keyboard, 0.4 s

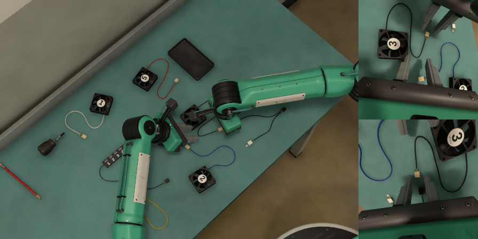R 78 1464 551, 0 100 0, -44 0 90, 25. L -18 1454 522, 66 73 20, 48 -20 -85, 30. Base. Camera 1489, -3 93 36, 100 4 0

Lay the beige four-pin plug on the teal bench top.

R> d1 f10 s1 e5 x3
